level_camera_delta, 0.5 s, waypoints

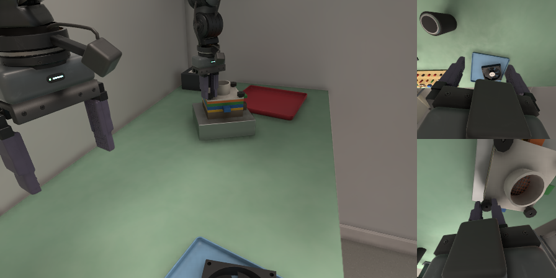R -3 301 826, 0 100 0, 85 0 53, 24. L -179 185 279, 0 100 0, 53 0 85, 94. Base. Camera 453, -1 50 87, 100 2 0

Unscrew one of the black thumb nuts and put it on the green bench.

R500500501500500500515 L500500500 B500500500
